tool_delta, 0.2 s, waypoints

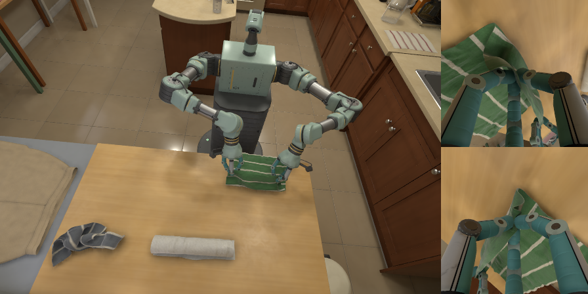R 119 921 515, 11 89 -44, 13 42 90, 2, tips 0 -9 143, 8 3 142, -9 4 143. L 322 926 493, -31 86 -41, 6 -41 -91, 0, tips 0 10 144, 4 -3 142, -6 -4 143. Base. Camera 1848, 6 82 58, 100 -7 0

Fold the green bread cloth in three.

R502522503505502499510t500518489i478488484m524487483 L503480503495505502516t500482489i479513482m523514481 B500500500
